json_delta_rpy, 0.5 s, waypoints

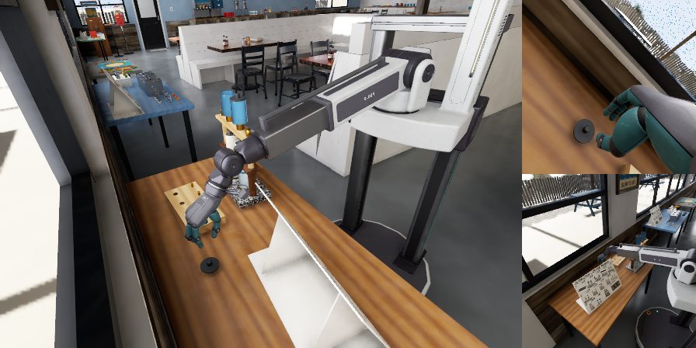R 786 -186 111, -1 -1 -100, 99 -11 -1, 32, tips 15 24 122, 23 71 123, 7 71 123, -8 31 78, -18 33 70. Base. Camera 1076 343 683, -59 -60 -53, -69 72 -4

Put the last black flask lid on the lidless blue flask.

{"arm": {"position": {"x": 8.2, "y": 4.1, "z": -68.6}, "rotation": {"roll": 0.2, "pitch": -0.3, "yaw": 6.8}, "thumb": {"thumb_x": 0.0, "thumb_y": 2.0, "thumb_z": 0.0}, "index": {"index_x": 0.0, "index_y": -1.0, "index_z": 0.0}, "middle": {"middle_x": 0.0, "middle_y": -1.5, "middle_z": 0.0}, "ring": {"ring_x": 0.0, "ring_y": -0.2, "ring_z": -0.4}, "little": {"little_x": 0.2, "little_y": 0.2, "little_z": 0.5}}, "base": {"forward": 0.3, "left": 0.1, "turn_left": 0.0}}
